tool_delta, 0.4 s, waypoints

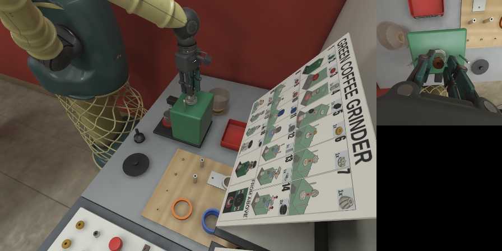R 0 471 615, 6 100 -5, -69 0 -72, 31. Camera 1491, -1 75 66, 100 2 0

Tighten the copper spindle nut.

R499500502500492500500
